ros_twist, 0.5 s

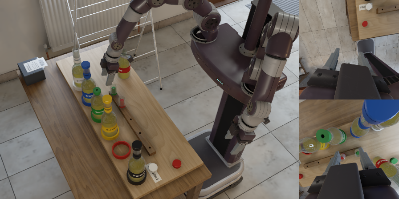R 532 -294 221, 26 -3 -96, -15 -99 -1, 60. L 304 346 336, 19 -8 -98, -35 -94 1, 60. Base. Camera 986 795 1478, -35 -53 -77, -86 51 4

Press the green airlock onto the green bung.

right_twist: {linear: {x: -0.076, y: -0.052, z: -0.138}, angular: {x: 0.03, y: 0.15, z: -0.20}}
right_gripper: {position: 0.060}
left_twist: {linear: {x: 0.000, y: -0.001, z: 0.000}, angular: {x: 0.00, y: 0.00, z: 0.00}}
left_gripper: {position: 0.060}
cmd_vel: {linear: {x: 0.000, y: 0.000}, angular: {z: 0.000}}
